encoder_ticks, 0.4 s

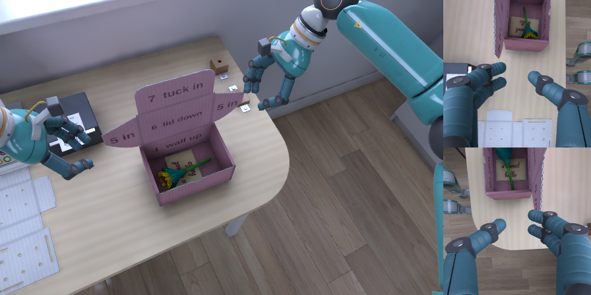R joints 122 65 -70 62 -62 93 -151, 634 -210 201, -3 42 -91, 100 0 -3, 30, tips 0 -24 145, 12 23 147, -12 23 147. L joints 113 61 -55 68 -67 90 -142, 632 152 197, -1 -53 -85, -100 -2 2, 29, tips 0 24 146, 12 -23 147, -12 -23 146. Torso joints 322. Base. Camera 309 84 746, 39 -28 -88, -41 -91 11
3432,2790,1253,2754,1340,3109,331,30,0,-24,145,12,23,147,-12,23,147,3330,2746,1427,2820,1282,3073,429,29,0,24,146,12,-23,147,-12,-23,146,322,0,0,2048

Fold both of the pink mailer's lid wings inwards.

3457,2692,1245,2580,1314,3138,272,30,0,-24,145,12,23,147,-12,23,147,3358,2660,1422,2668,1271,3076,377,30,0,24,146,12,-23,147,-12,-23,147,322,0,0,2048
